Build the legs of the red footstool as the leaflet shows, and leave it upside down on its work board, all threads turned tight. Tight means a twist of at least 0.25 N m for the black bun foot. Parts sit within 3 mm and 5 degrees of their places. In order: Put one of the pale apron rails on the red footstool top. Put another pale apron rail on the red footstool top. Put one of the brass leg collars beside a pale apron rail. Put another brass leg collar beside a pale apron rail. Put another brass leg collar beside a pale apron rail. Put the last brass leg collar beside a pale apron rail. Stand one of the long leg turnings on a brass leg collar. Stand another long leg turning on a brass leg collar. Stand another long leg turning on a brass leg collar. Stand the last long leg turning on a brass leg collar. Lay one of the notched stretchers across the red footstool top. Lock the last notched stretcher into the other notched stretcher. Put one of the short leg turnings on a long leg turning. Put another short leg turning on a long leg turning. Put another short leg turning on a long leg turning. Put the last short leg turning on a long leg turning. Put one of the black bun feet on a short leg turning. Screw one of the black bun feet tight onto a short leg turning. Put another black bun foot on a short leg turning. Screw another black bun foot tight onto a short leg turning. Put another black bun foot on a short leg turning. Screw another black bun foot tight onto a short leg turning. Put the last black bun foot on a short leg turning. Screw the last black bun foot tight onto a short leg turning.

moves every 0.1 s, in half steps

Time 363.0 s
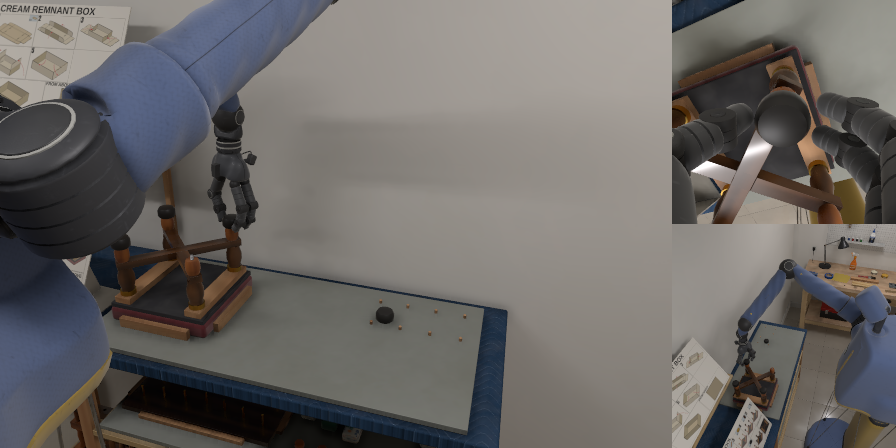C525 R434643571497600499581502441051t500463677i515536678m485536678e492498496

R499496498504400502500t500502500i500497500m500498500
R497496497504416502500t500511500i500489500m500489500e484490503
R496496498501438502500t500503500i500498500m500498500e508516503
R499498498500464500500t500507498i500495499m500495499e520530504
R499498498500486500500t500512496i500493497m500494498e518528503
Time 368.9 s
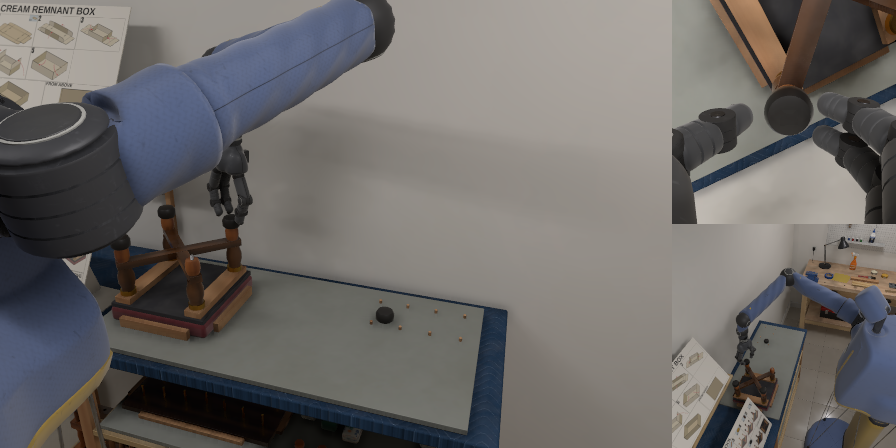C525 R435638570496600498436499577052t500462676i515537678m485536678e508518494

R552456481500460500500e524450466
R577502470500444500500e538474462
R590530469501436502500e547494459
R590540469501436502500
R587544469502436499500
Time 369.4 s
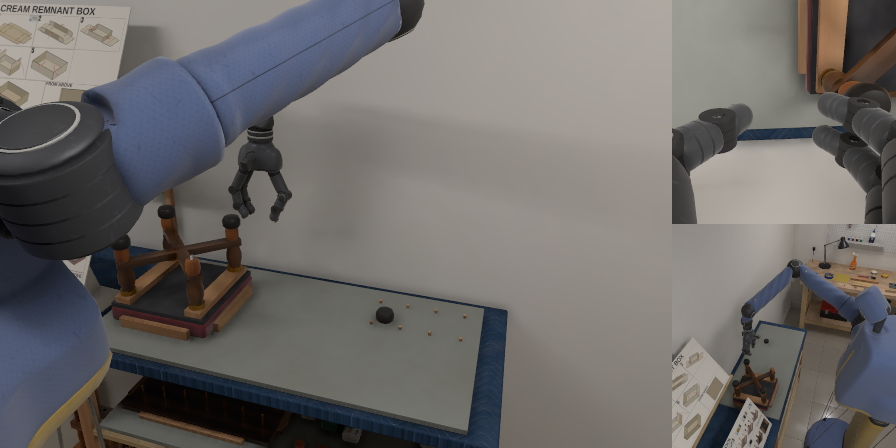C525 R457636563496600498406497534052t500462676i515537678m485536678e519511482

R586544468502434499500
R586542468502434499500e538506464
R587542466502436499500e545520461
R589542468502436499500e559550455
R589544468503434500500e556552454
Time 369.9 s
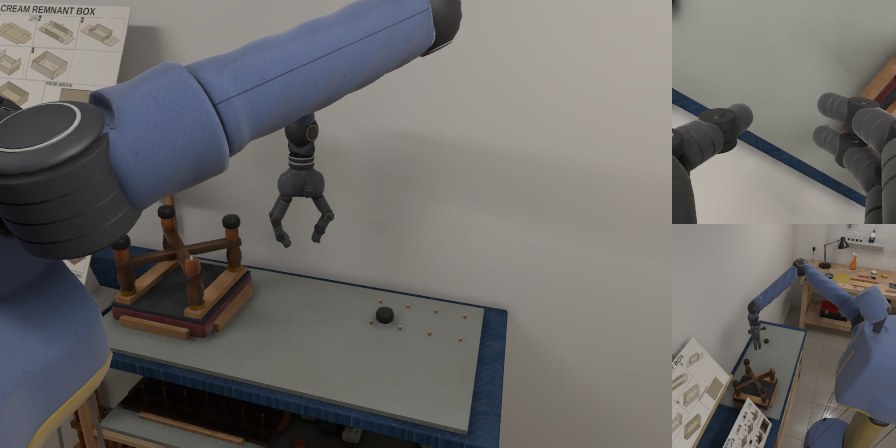C525 R482649555498600498404497472052t500462676i515537678m485536678e532516471

R589544468503434500500e551556455
R587542469502436499500e546544455
R587544469502436499500e537528457
R586542468502436499500e537538457
R586542468502434499500e539544453
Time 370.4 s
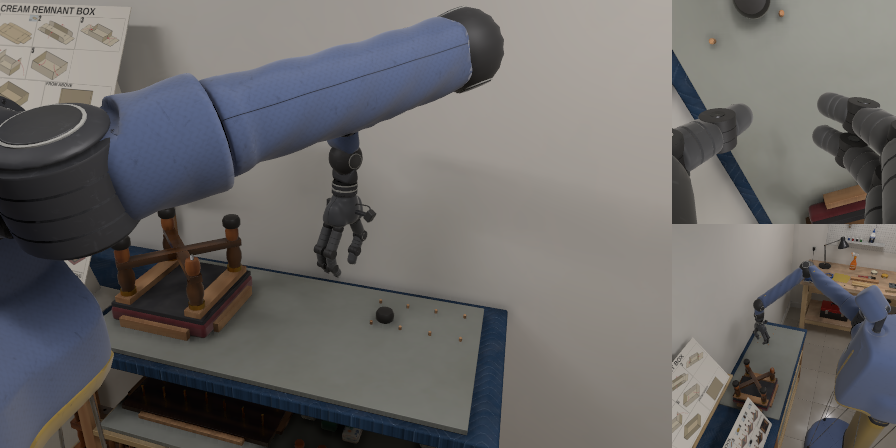C525 R507662547499600498439498421052t500462676i515537678m485536678e545527458

R589542468503434500500e539552450
R583540470503438500500e531542457
R577536473504446499500e525536462
R554526480503458497500e521538469
R534514487502472499500
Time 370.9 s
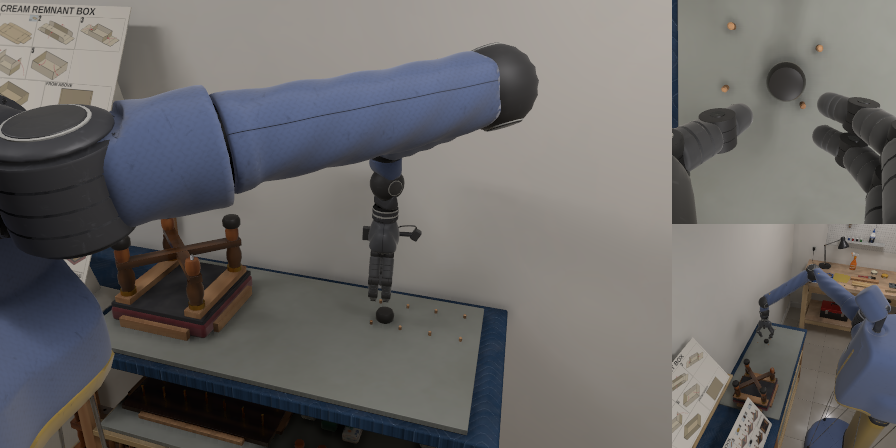C525 R530673539499600500489500401052t500462676i515537678m485536678e553537445

R515506493502486499500
hold
hold
R499510498
R500526500
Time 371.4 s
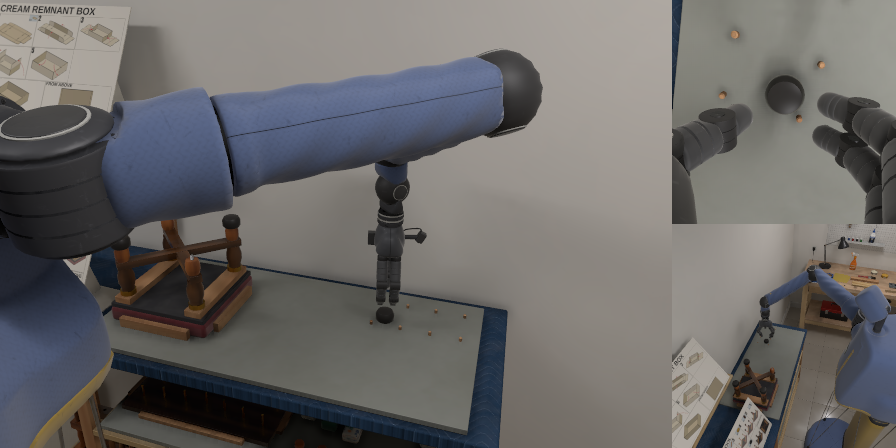C525 R532675539500600501495501400052t500462676i515537678m485536678e554538444

R500540500
R499548498
R496546498500500500500
R496538498t500504500i500496500m500496500
R499526498t500512500i500488500m500488500
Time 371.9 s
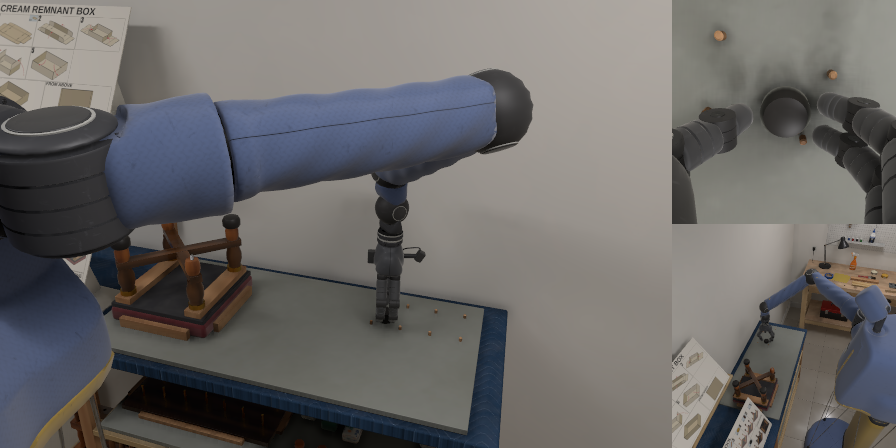C525 R532688539499600500495500400050t500463676i515536678m485536678e553545447

R497516497t500504500i500497500m500497500
Rt500503499i500497499m500497499
Rt500507497i500496498m500495498
R499498498t500511497i500492498m500491498
Rt500512497i500492498m500491498
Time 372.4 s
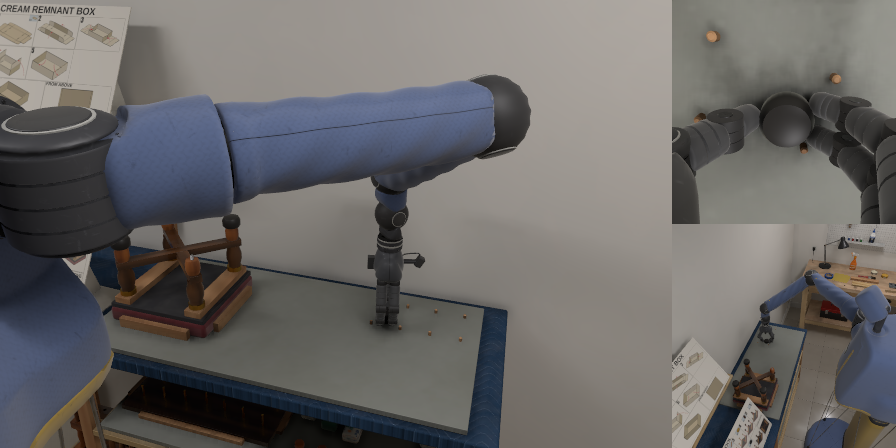C525 R532691539499600501495500400038t500470676i515529677m485530678e553547448

R497496500t500511497m500491498
Rt500512497i500491498m500489498
R497494500
R496480498500498500500
R489462496500494500500t500510498i500493499m500491498
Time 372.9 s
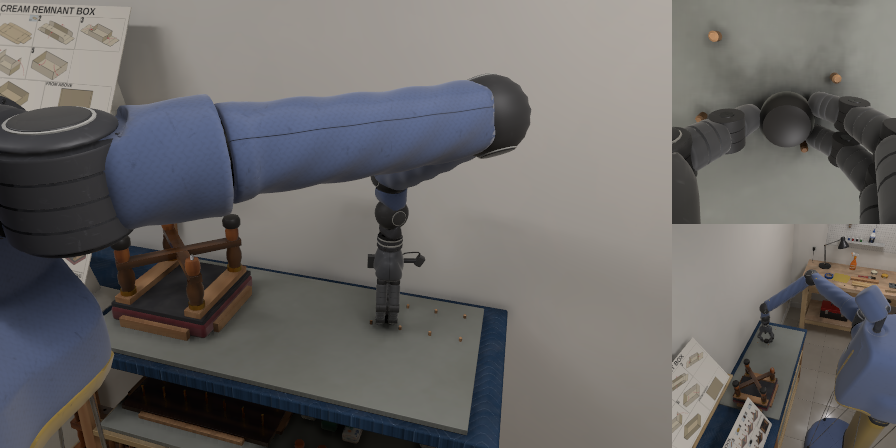C525 R532689539499600500495500400037t500470676i515529677m485530678e553546447

R465446493500484500500t500508498i500495499m500493498e497468503
R440440489499470498500
R416442486499458498500i500494499m500492498
R402450482500450500500t500510497i500493498m500491497
R395452480500448500500t500512496i500492498m500490497
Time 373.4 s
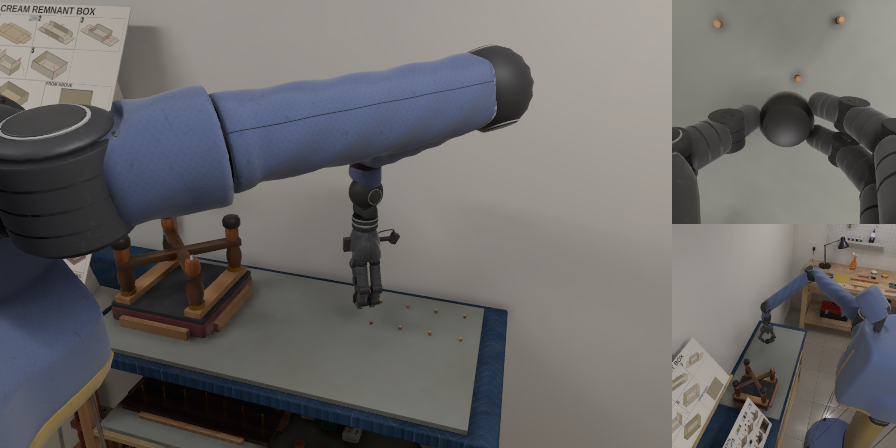C525 R515675536500600501527501404037t500470676i515529678m485530678e552536448

R395452480500448500500i500491498m500489497e483466523
R395454480498446501500e477464531
R394452481497446500500
R395452483497446500500
R396452481498446501500
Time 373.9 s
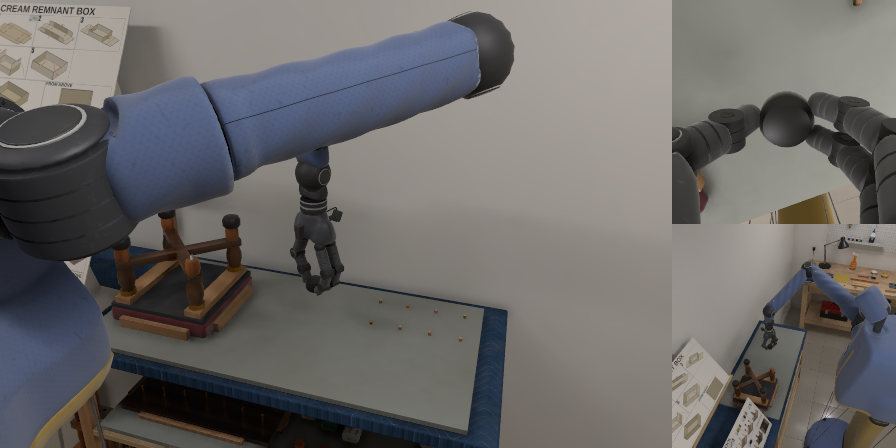C525 R486663531501600501571500429037t500470676i515529678m485530678e545526456

R395452480498448501500e469468538
R395454480498448501500e464466541
R396454481500446500500e460466543
R396454481500446500500e454462542
R396452481498448501500
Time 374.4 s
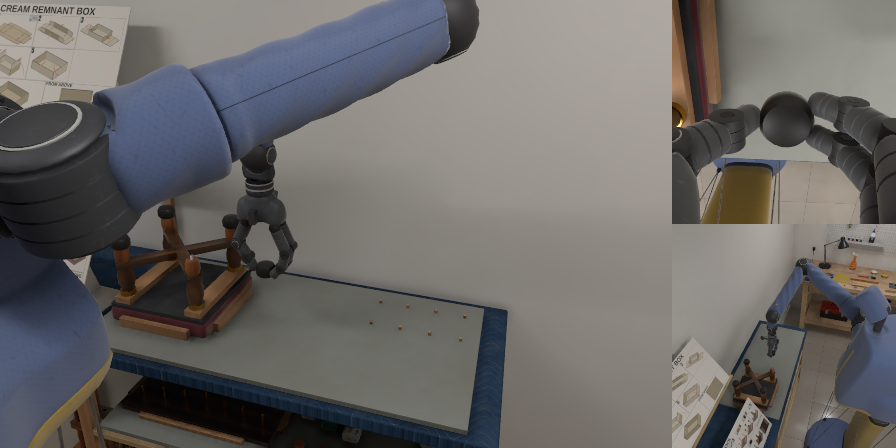C525 R458651525501600502597499474037t500470676i515529678m485530678e534515468

R395450480498448501500
R395452480498448501500
R396454481500448500500e442464545
R405458485500452500500e440464541
R416466486498458501500e449472533
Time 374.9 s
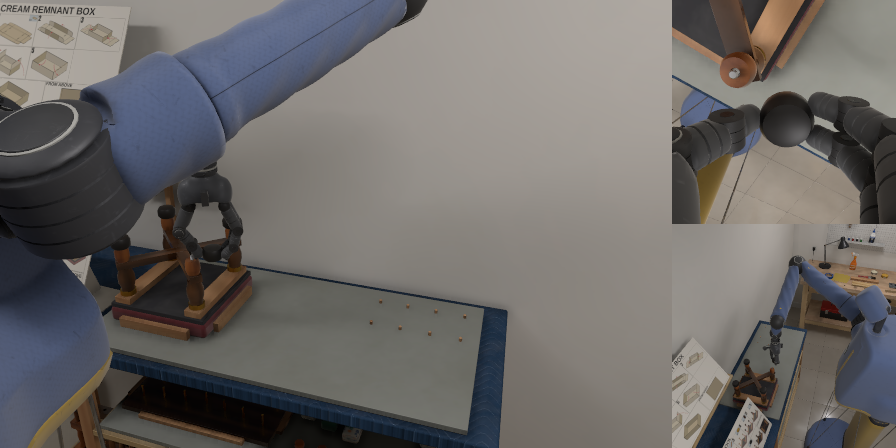C525 R430638521501600502597498523037t500470676i515529678m485530678e517503481

R443486489498472501500
R469504492498484501500
R488508495t500510497i500493498m500491498
Rt500508498i500494498m500493498
hold
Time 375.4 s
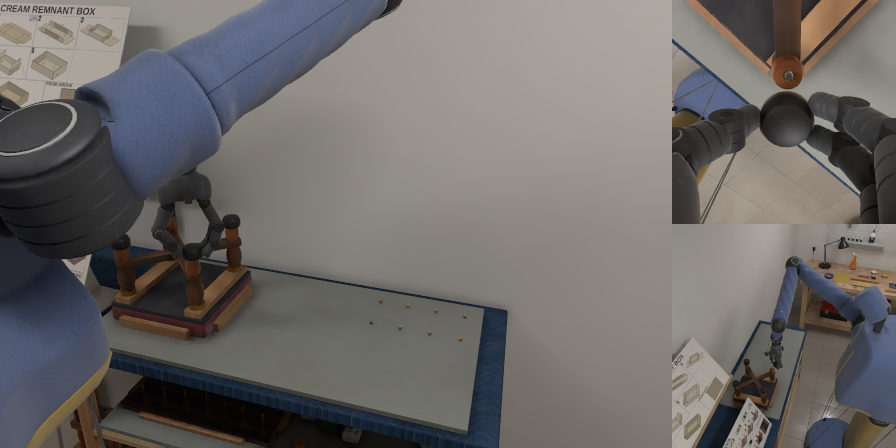C525 R422638519500600501593499538037t500470676i515529678m485530678e511502485

hold
hold
R495498504
R495500507
R494500508
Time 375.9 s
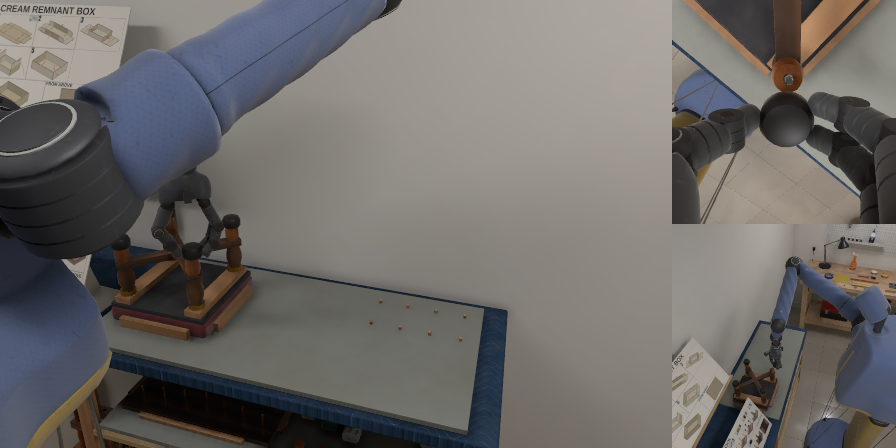C525 R421638520500600501593500538037t500470676i515529677m485530678e511503486

R494500508
R494500508
R494500508
R494498508
R494498508
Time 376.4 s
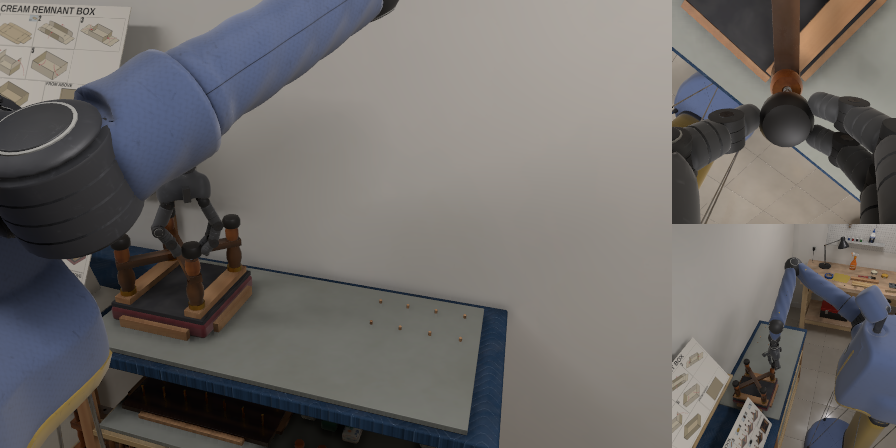C525 R420638523500600501593500538037t500470676i515529677m485530678e509503487

R494500508
R494500508
R494500508
R494500508
R494502505
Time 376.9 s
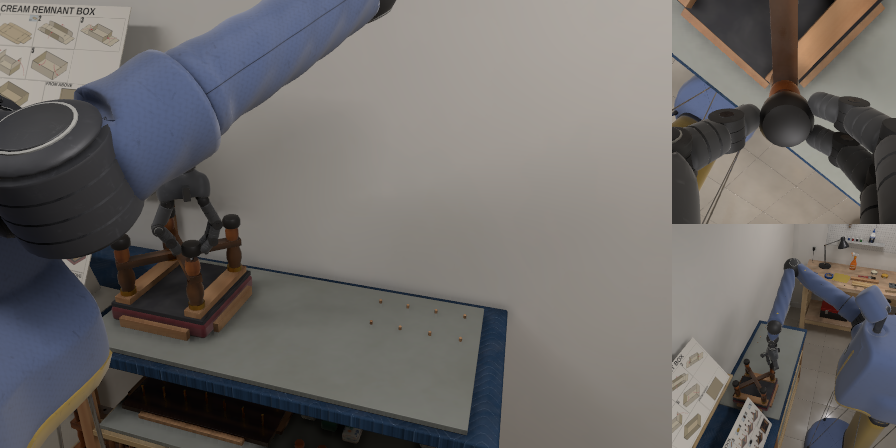C525 R419639525500600501593500537037t500470676i515529677m485530678e508504489

R493504504
R494506502
R497506500
R499508498
R499508498
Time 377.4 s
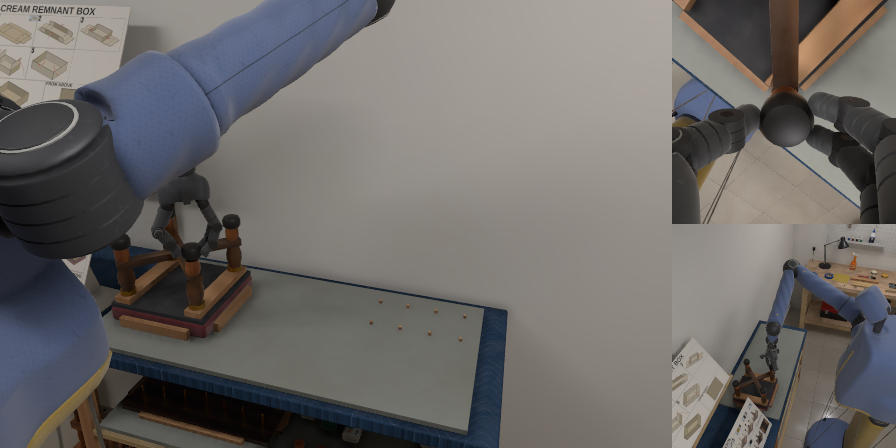C525 R419641526500600501593500538037t500470676i515529677m485530678e507506490

R496506498
R496506498i500494499
R499498498t500510497i500493498m500491498
R499496498
hold
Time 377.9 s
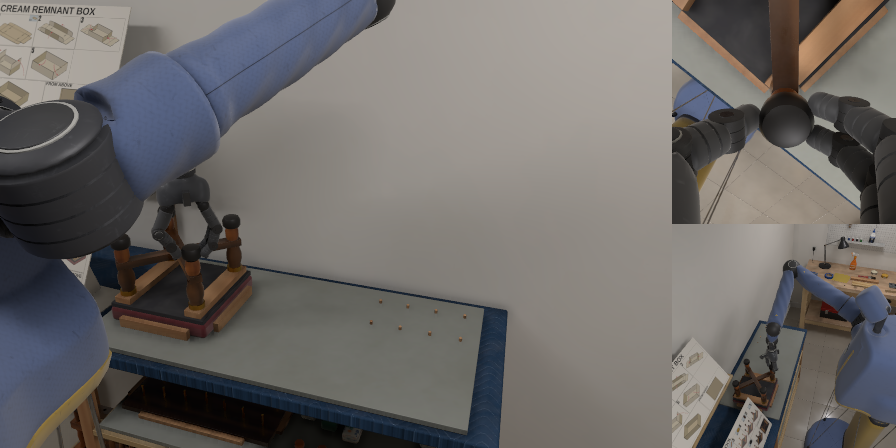C525 R419642526500600501593500538037t500470676i515529677m485530677e508506490

hold
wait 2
R496496498502540499500
R496496498500580500500t500513496i500491498m500489497
R497496500500592500500t500514496i500490498m500488497e513520499
R496496498500594500500
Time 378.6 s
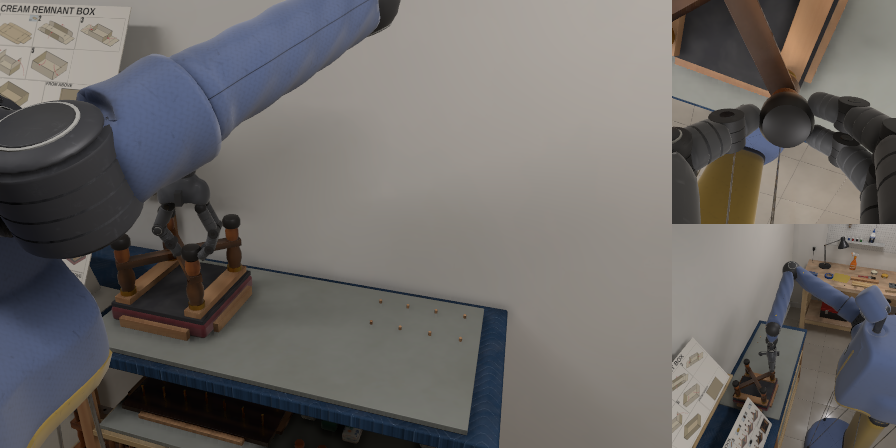C525 R419642526500600501600500491036t500470676i515528677m485530678e509509490

R496496498500594500500
R496496498500594500500i500490497e510520499
R496496498500594500500
R496496498500594500500
R495496497500592500500e511520498
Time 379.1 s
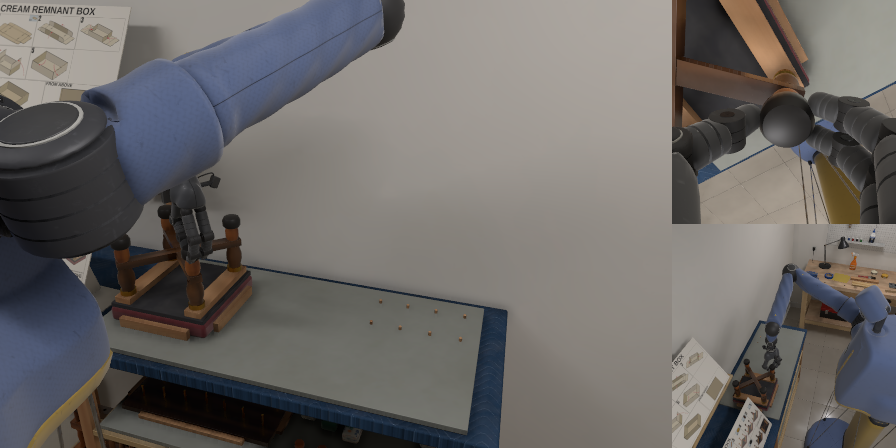C525 R419642527500600501554500416036t500470676i515529677m485530678e511515490

R495496497500592500500
R495496497500594500500e511520498
R495496497501594502500
R493496498501594502500e510520496
R493496498500592500500
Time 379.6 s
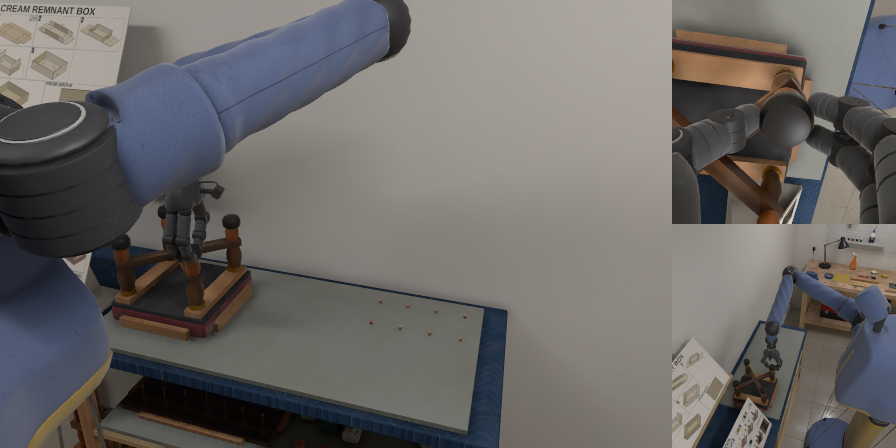C525 R420642527500600501467500405036t500470676i515528677m485529678e514520490

R493496498500592500500
R493496498500594500500e509520498
R493496498501594502500
R492496499501594502500
R492496499501594502500e506516498
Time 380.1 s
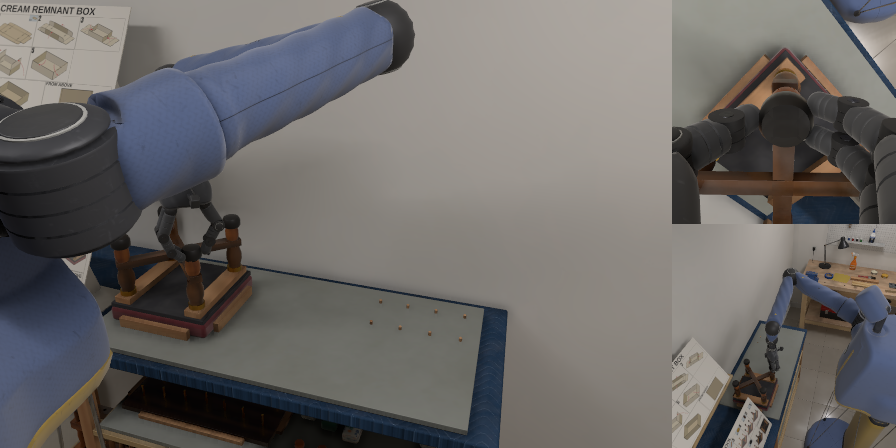C525 R420642526500600501406500467036t500469676i515528677m485529678e516525490

R493496501500592500500
R493496501500592500500
R493496501501590502500e502490496
R494496500501588502500e496470495
R494496500501588502500
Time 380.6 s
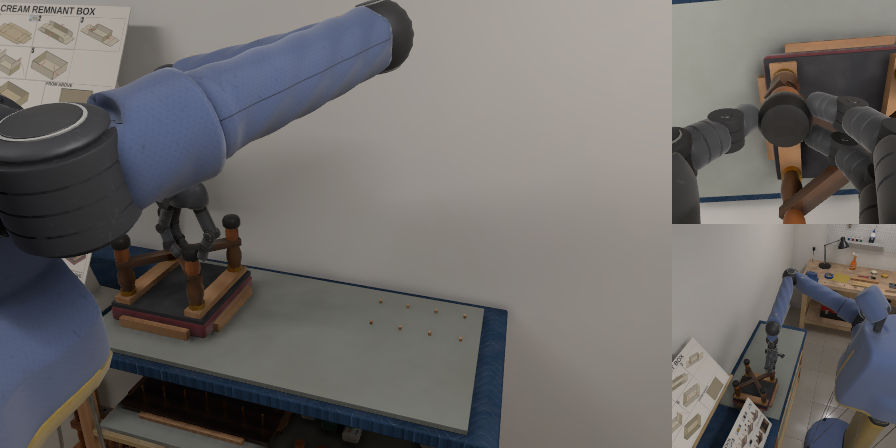C525 R420642526500600501414499551036t500469676i515527677m485528678e515523490

R494496500501592502500e509510495
R496496501501572502500t500508498i500496499m500495499
R496496501500536500500t500501500i500499500m500499500e499490498
R497496500t500499500i500502500m500501500e497478497
R499498498t500498500i500503500m500503500e500478494
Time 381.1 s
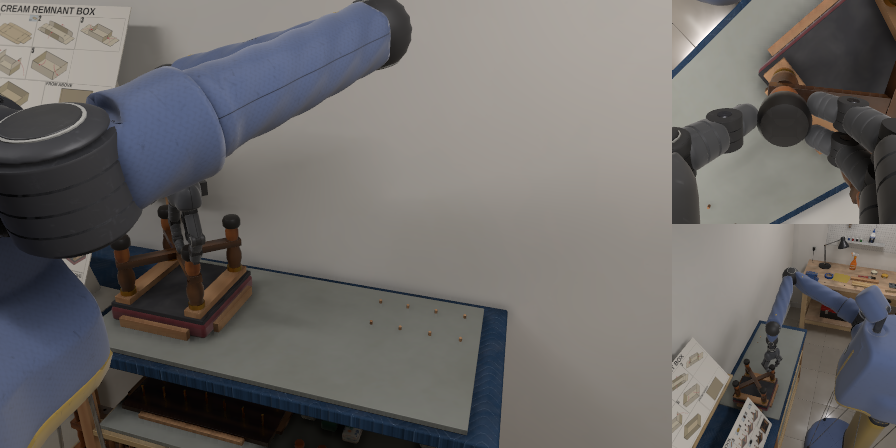C525 R419642526500600501451499587039t500467677i515528677m485529678e514522490

R502500499500476500500t500497500i500504500m500504500e500482494
R500500500500438500500t500496500i500505500m500505500
R499498498500412500500i500505501m500504500e503486495
R499498498500406500500m500503500
R497496500500406500500e497484497
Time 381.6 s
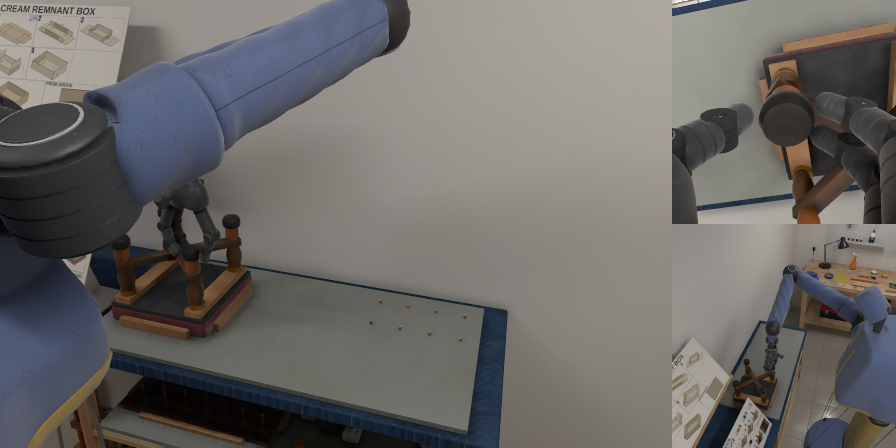C525 R420642526500600501415499553049t500463677i515535678m485535678e513517489

R497496500500408500500i500501500
R497498500500408500500e496484498
R497498500500408500500
R497496500500406500500
R496498498500408500500e492484499
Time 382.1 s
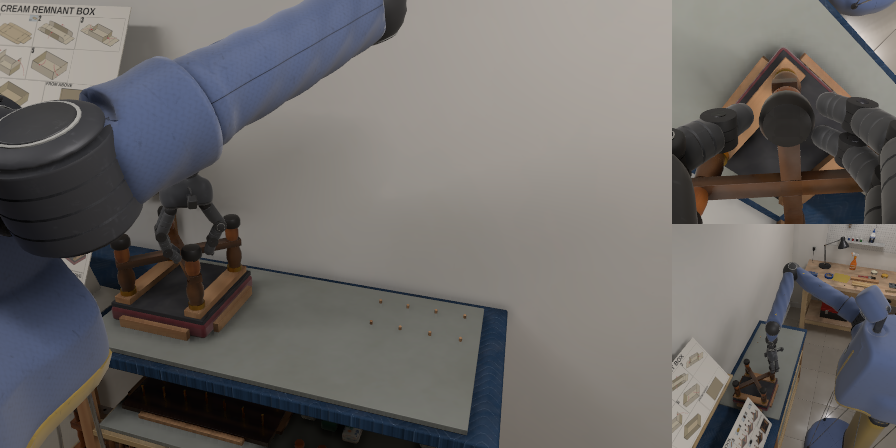C525 R420642526499600500409499458050t500463677i515536678m485536678e511512489

R496498498502412499500e494490500
R497496500502414499500
R497498500499410498500
R497498500499408498500
R496498498500408500500
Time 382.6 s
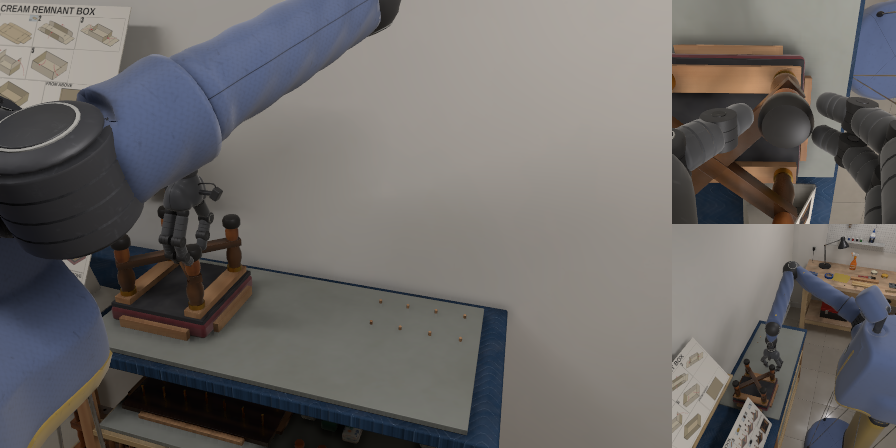C525 R420642526500600500465500407051t500463677i515536678m485536678e509509490

R496496498500406500500
R496498498500406500500e492482499
R496498498500408500500
R496496498500408500500
R497498497500408500500e493482498
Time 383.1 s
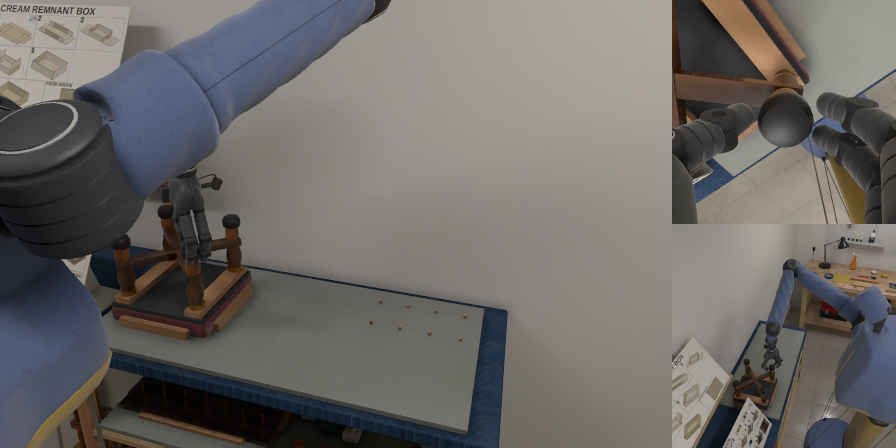C525 R419642527500600500558500419051t500463677i515536678m485536678e506504490

R497498497500406500500
R496496498500406500500
R497498497500408500500e490482498
R497498497500408500500
R497496497502410499500t500505500i500495500m500495500
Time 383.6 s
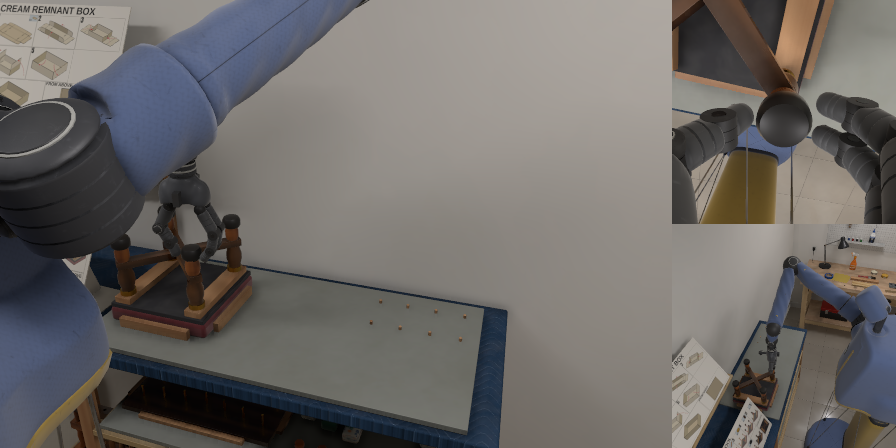C525 R419642526500600501600500495051t500463677i515536678m485536678e502498490

R497496497500426500500t500508500i500493500m500493500
R497498497500446500500t500505499i500496499m500496499e495490497
R499498498500472500500t500509497i500494498m500494498
R499498498500490500500t500514495i500491497m500491497
Rt500514496i500491498
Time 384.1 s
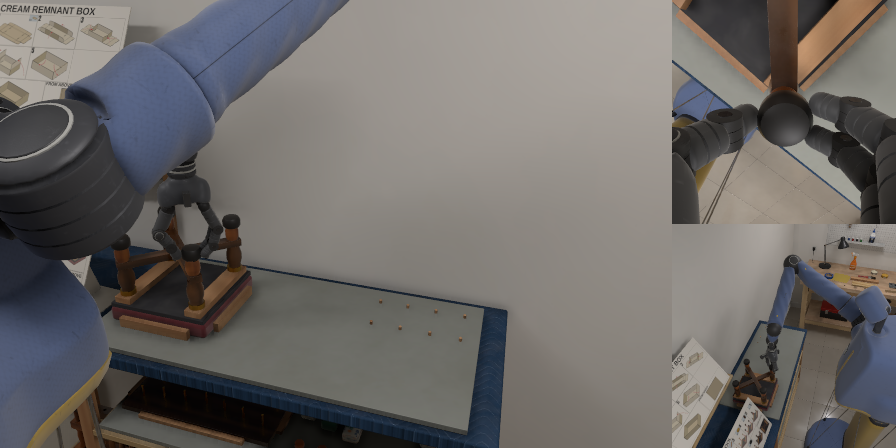C525 R419642526500600501592499538038t500469676i515529677m485529677e501495489

Rt500515496i500490498m500491498
hold
hold
R499496498500542500500
R497496500500582500500
R500496500500594500500e514522501
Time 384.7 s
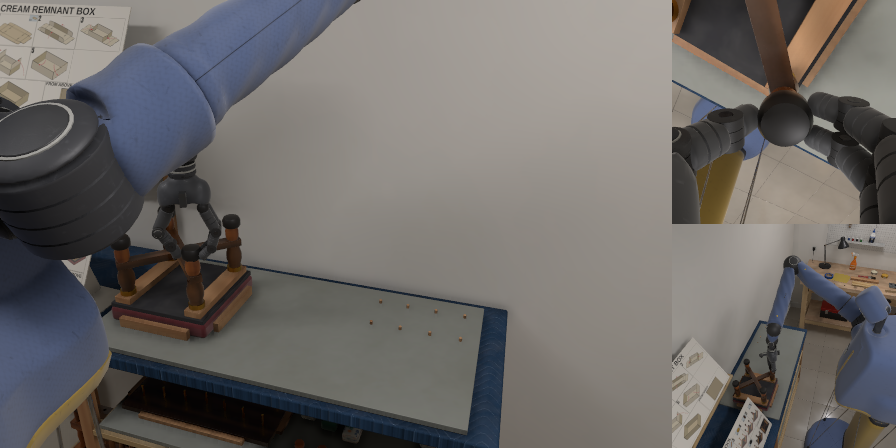C525 R419642526500600501600500509037t500469676i515528677m485528677e502497490

R500496500500594500500
R498496501500596500500
R498496501500596500500e516524500
R500496500500594500500
R500496500502594499500
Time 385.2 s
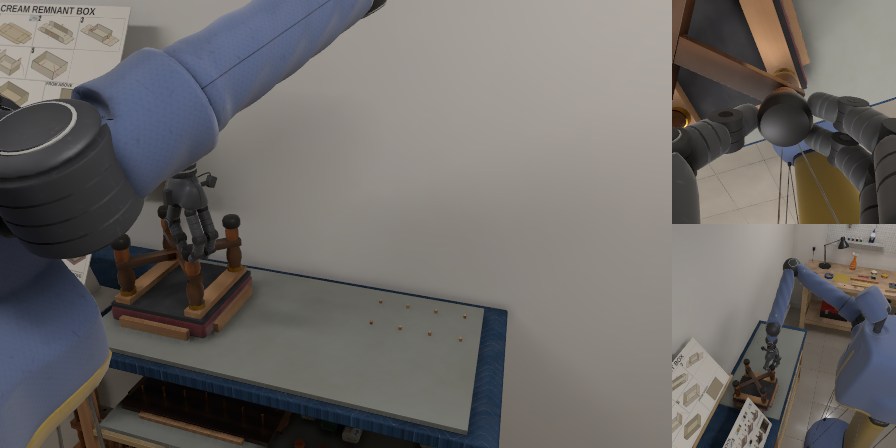C525 R419642526500600500569500428037t500469676i515528677m485528677e506503490

R500496500502596499500e514522498
R500496500500596500500
R500496500500594500500e514522498
R500496500500594500500
R500496497502594499500e516520497
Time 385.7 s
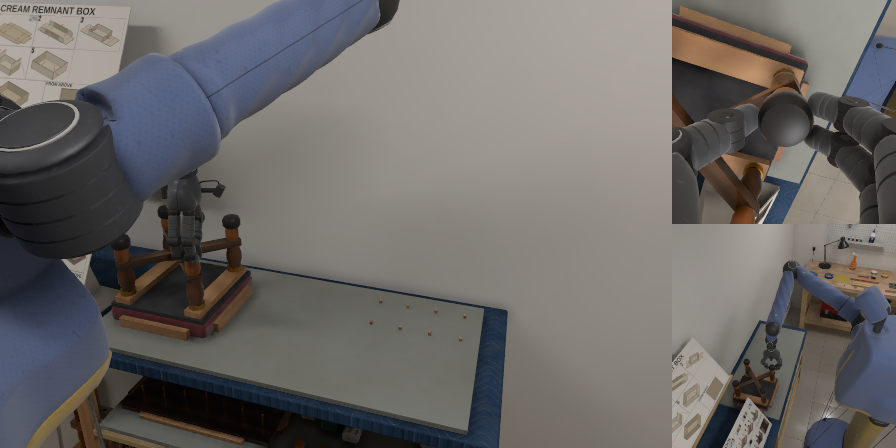C525 R419642526500600500495500400037t500469676i515528677m485528677e509509490

R500496497502594499500
R499496498500594500500e517520496
R500496497500594500500
R500496497502594499500e511518498
R497496497502596499500
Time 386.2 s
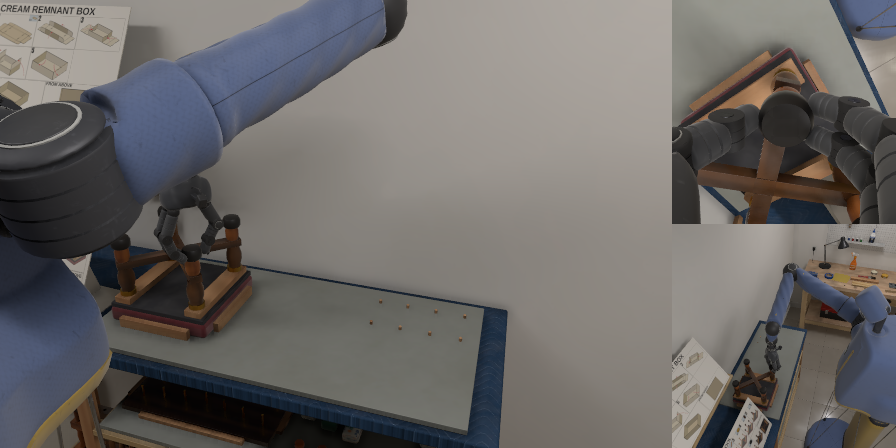C525 R420642526499600501414500450036t500470676i515529677m485529677e512514489

R497496497500596500500e511520498
R497496497500594500500
R497496497500594500500
R497496497500592500500e509518498
R497496497502592499500
